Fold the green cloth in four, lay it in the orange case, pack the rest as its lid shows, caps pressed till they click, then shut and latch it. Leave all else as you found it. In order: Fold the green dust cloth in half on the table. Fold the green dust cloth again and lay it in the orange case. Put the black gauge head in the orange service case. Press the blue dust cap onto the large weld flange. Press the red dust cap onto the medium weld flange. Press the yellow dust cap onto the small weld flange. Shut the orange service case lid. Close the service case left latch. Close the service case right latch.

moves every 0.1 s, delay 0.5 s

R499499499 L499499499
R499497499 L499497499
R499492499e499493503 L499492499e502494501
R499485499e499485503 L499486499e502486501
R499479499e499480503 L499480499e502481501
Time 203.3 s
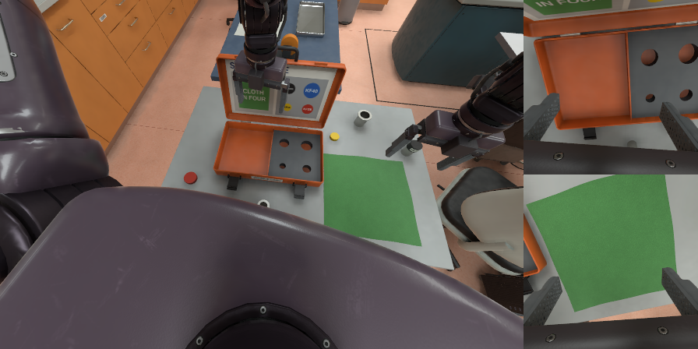C566 R593595306500600500596500471110e616505237 L498594349500600500596500471110e431509319 E518565

R499475499e498478502 L499475499e502479500
R499475499e498478502 L499475499e502479500
R499478499e499479503 L499478499e502480501
R499480499e500480504 L499480499e502481501
R499480500e500480504 L499480499e502481501
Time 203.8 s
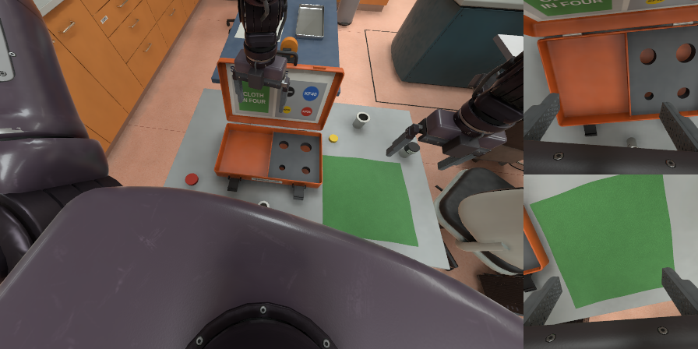C566 R593595306500600500596500471110e615505237 L498593349500600500596500471110e431510319 E518565

R499478499e499479503 L499479499e502480501
R499479499e499479503 L499479499e502480501
R499480499e499480503 L499480499e503480501
R500480499e499480503 L499481499e503481501
R500480499e499480503 L499480499e502481501
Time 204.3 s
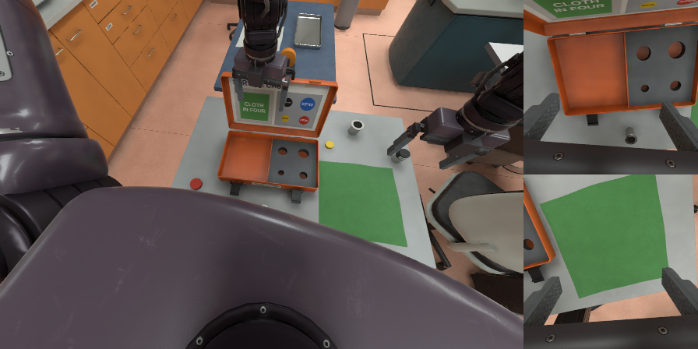C566 R593594306500600500596500471110e615505237 L498592349500600500596500471110e431510319 E518565

R499481499e500481504 L499481499e502482502
R498485499e501482505 L499485499e502483503
R499492499e500489505 L499492499e503490502
hold
hold
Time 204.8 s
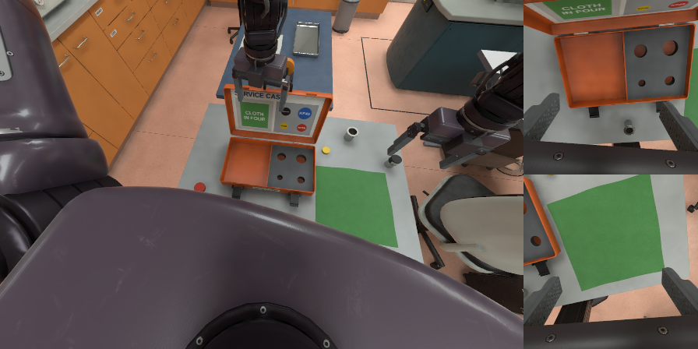C566 R593594306500600500596500471110e615505237 L498592349500600500596500471110e431510319 E518565

R499498499
hold
L499499498
B502496496
B505486484
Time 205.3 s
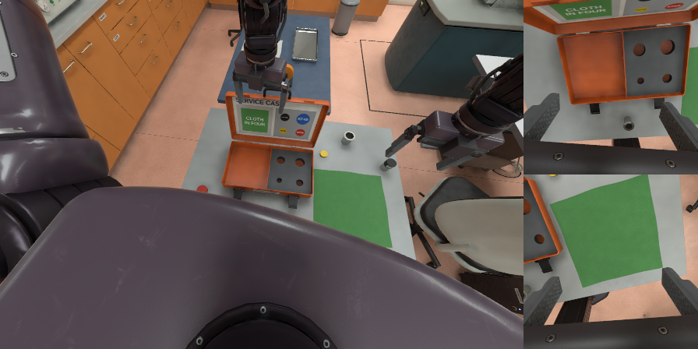C566 R593596306500600500596500471110e616505237 L498594349500600500596500471110e431509319 E518565

B510472470
B514461457
B516453449
B516450446
B516452449
B514460456
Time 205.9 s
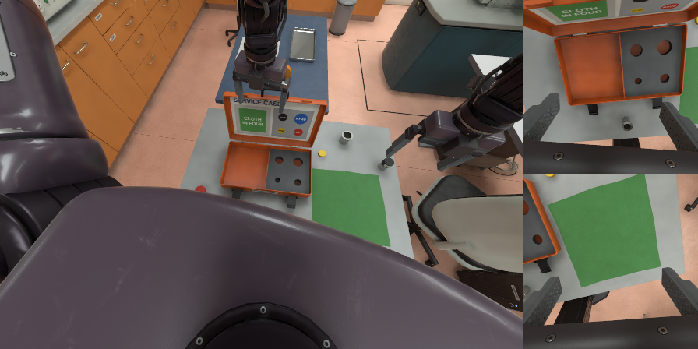C566 R594595306500600500596499471110e618505237 L498594349501600500596499471110e433509319 E518565

B510470467
B505483482
hold
hold
hold
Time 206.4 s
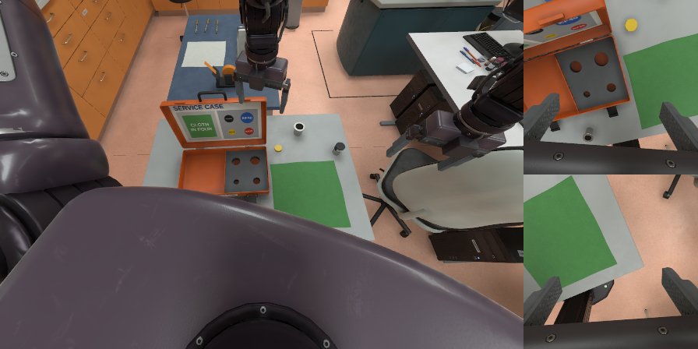C566 R593596306499600500596501470110e613505236 L497594348499600500596501471110e429509318 E518565

hold
hold
hold
hold
hold
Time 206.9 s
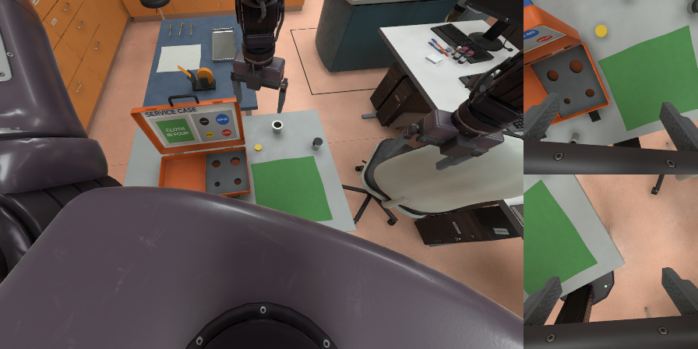C566 R592595306500600500596500471110e615504238 L497594349500600500596500471110e429509319 E518565

hold
hold
R499500499504495501460 L491503490501503500460e493495495
R501503498509489501460 L482508479501506500460e482494491
R501506494513484501460 L475512468502509499460e471501490
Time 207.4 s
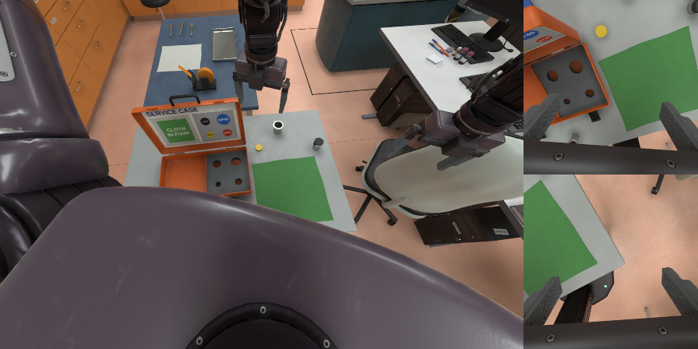C566 R593596306499600500596500471110e615505237 L498594348500600500596500471110e430509319 E518565

R500510490516481502500 L470516462502512499500e465507491
R499516488516479501460 L470520461502514498460
R498522488515478500460 L473524462502516498460
R497526490513478500460 L476528464502517499468
R495528492512478500500 L481530466502516499500
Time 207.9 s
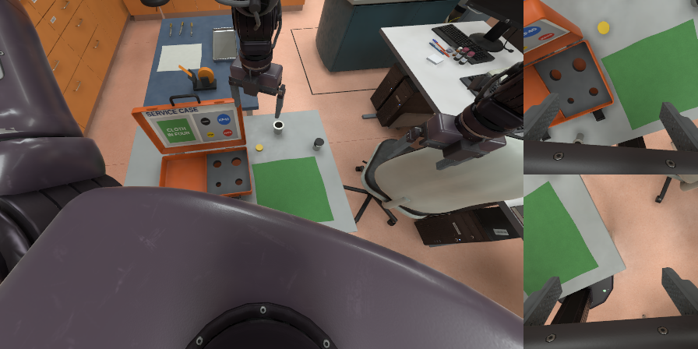C566 R593596306498600506598503479110e618507232 L494596344500600501594500466110e426507316 E518565

R490531494511478500500 L486535468502517498500e484525501
R485535495510477500500e491565481 L491540469502519497500e489531505
R482538499509477500500 L499545473502519497500e497538513
R480539504508477500500e498510499 L507547479503519497500e506545518
R482534507506480500500e500510508 L511541488502516497500e511536515
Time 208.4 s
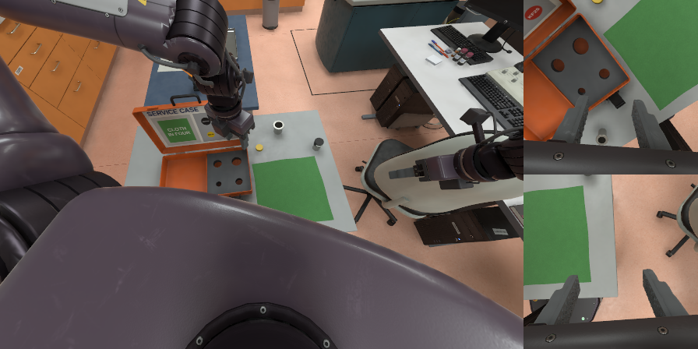C565 R593606301488594532598506520062e628534211 L480608324504600505581500441040e408515312 E518565

R485527508504484500500e497525512 L513531495501512498500e514522512
R485523508503486500500e494534514 L514526497501510498500
R482525509503485499500 L516527497501510498500e514523510
R477531513502482498500 L523534501501513497500e518529511
R472536519501478497500 L528540505501515497500
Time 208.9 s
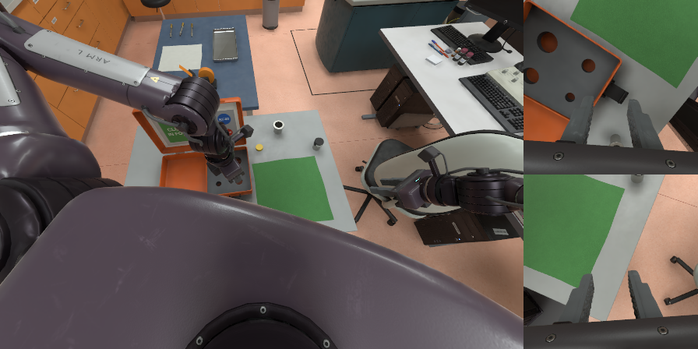C565 R585626301470587539579500561037e626562203 L478631309511599507556500417037e404534317 E518565

R470537523499476495500 L530541508501514497500
R471535523498475493500e486523559 L527538509501512497500
R475531521497474490500e491505563 L519530507501509498500
R481528517496475488500e489496563 L510520503500505498500
R486524512496477486500e487491558 L504509501
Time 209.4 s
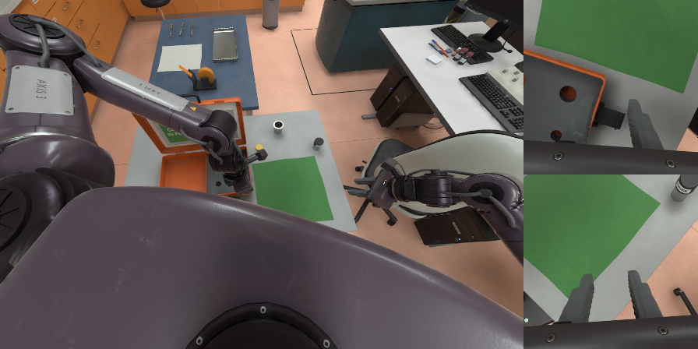C565 R575643307459585533556495582037e622580212 L488649308516599506535500406037e413547324 E518565

R491518507496480486500e486488550 L500502500
R497511503497485488500e489488537
R500506500498490491500e493490524
R501503499e496495513
hold
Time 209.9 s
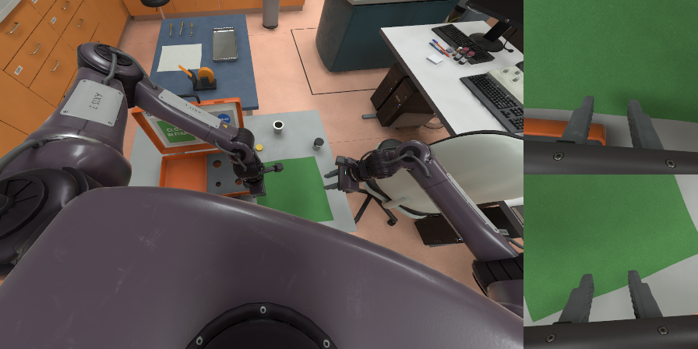C566 R561662318462592509510495599037e613590243 L500668311520598503516500401037e425558327 E518565

R500499498500500500500
hold
hold
hold
R499500499
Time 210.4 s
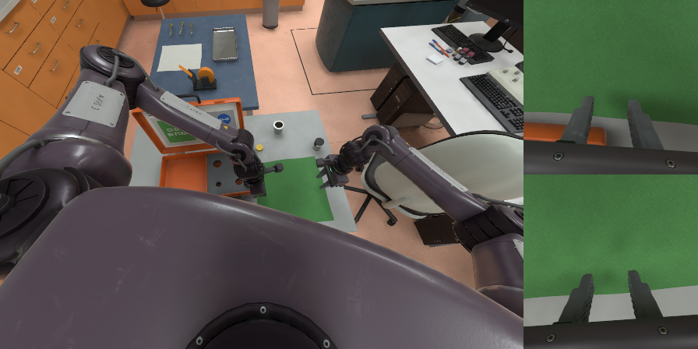C566 R559668320479598497484500599037e609585260 L500668311521598503516500401037e426558327 E518565

R499500498
R499499498
hold
hold
R499509502e496499506 L499509501
R498518504e494498510 L498519503
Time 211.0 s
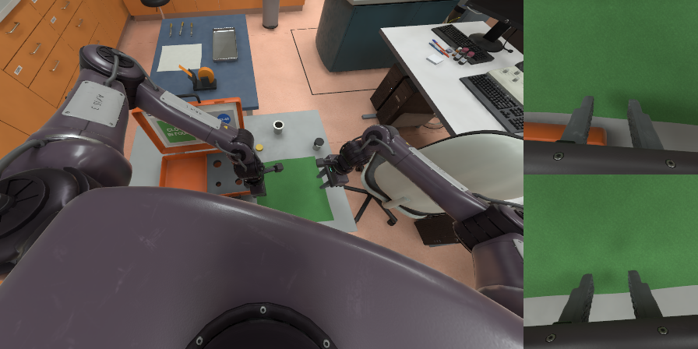C566 R559668320479598497484500599037e609585260 L500668311521598503516500401037e426558327 E518565

R498520504 L498521503
R499517503 L498517502
R499513500 L499513500e499512497
R500509499 L499509499e497512496
L499504499e499506498
Le501504499
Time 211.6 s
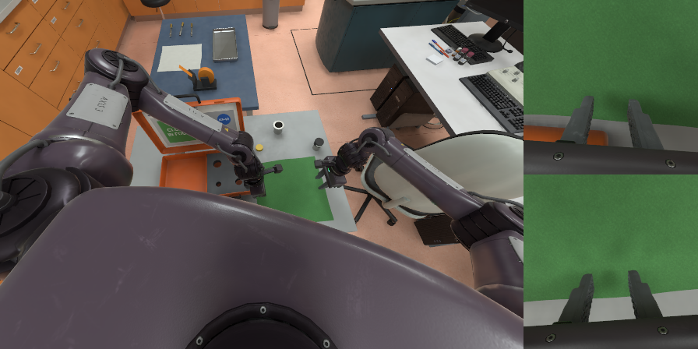C566 R559673321479598496484500599037e608584262 L500673312521598503516500401037e426561327 E518565

R500502499
hold
R500502498500500500493 L499503499500500500493
hold
R500502499500500500493
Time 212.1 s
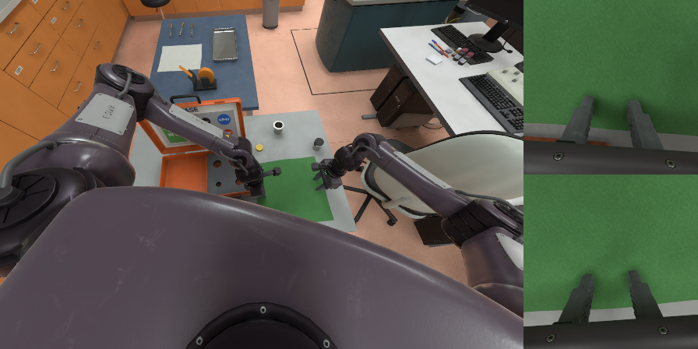C566 R559679322479598497485500599037e606586263 L500679313521598503516500401037e426566326 E518565

R499502499500500500493
hold
R500502498500500500493 L499503499500500501493
hold
R500502499500500500493 L499503499500500500493
hold
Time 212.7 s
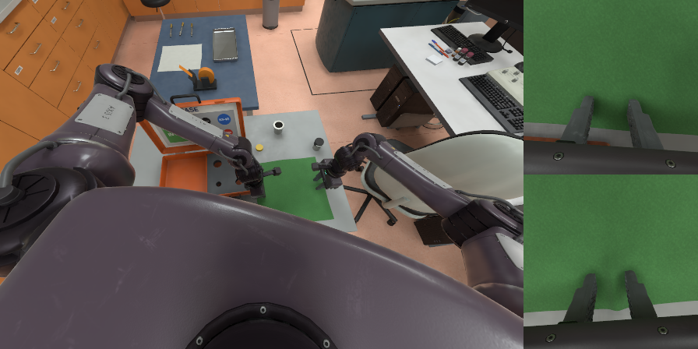C566 R559679322479598497484500599031e606586263 L500679313521598503516500401037e426566326 E518565

R500502498500500500495 L499503499500500500493
hold
R500502498500500500497 L499503499500500500496
hold
L498503499500500501497
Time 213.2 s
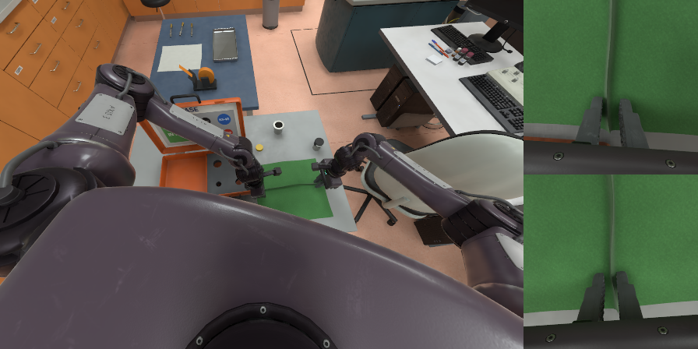C566 R558679322479598497484500599012e606586263 L500679313521598503515500401017e426566326 E518565

hold
R500502498499500500497
hold
hold
R500491498 L499492499
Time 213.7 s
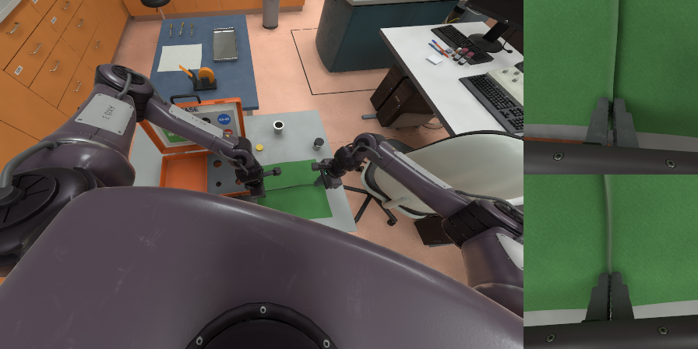C566 R558679323479598497484499599002e606586263 L500679313521598503515500401005e426566326 E518565

R500479498 L499480499
R501469500e508486502 L500470500
R501465500e510478506 L500465499
R503462500500501500500e511472507 L503463503500501500500
R506462501500503500500e512470505 L506463508500503500500
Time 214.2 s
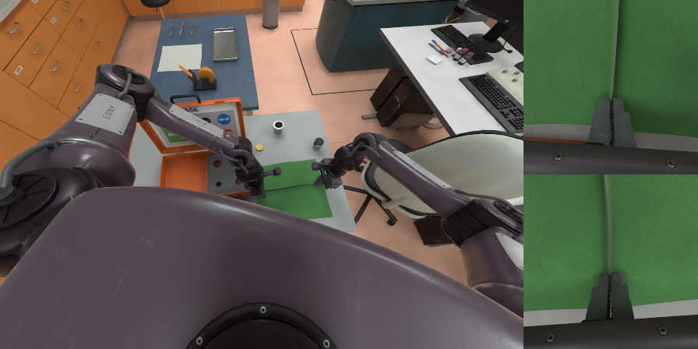C566 R558679323479598497485500599002e606586263 L500679313521598503515500401002e426566326 E518565

R510465497500509500500e515471497 L509465517500510500500
R511470491500516500500e517475489 L510470525500516500500
R511474488500520500500e515482485 L513473530500520500500
R511477487500521500500e514485482 L515476531500521500500
R510479489500521500500e512484484 L518479532500521500500
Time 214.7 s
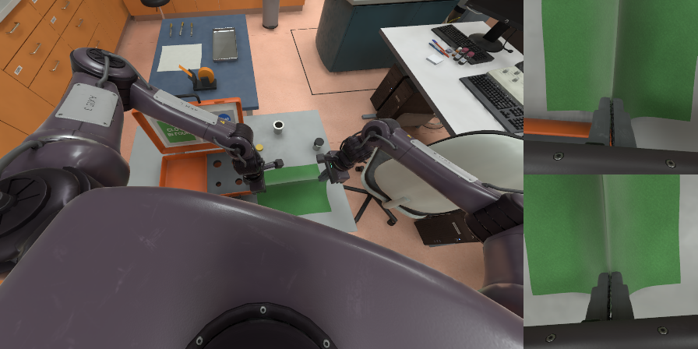C566 R559663322479598497485500599002e611577264 L500663314521598503515500401002e422558326 E518565

R509482490499521500500 L520482532500521501500
R508484492499521500500 L522484533501521500500
R508486494500520500500 L524486532501520500500e535488505
R508488496500518500500 L526488530501518500500e542490503
R509491498500517500500 L528490529501517500500e544493501
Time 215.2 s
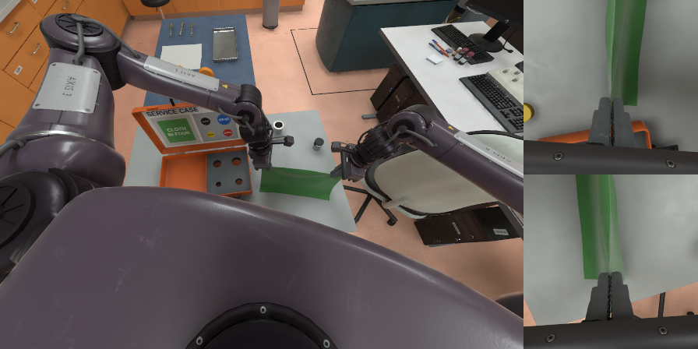C566 R565646318480598504515499599002e620564257 L507646328521598497485500401002e425546328 E518565

R508496500500514500500 L524497523500514500500e541498499
R506502499500510500500 L518503516500510500500
R498511494500505500500 L504511502501505499500
R490518487 L491518490
R483522482 L483522483
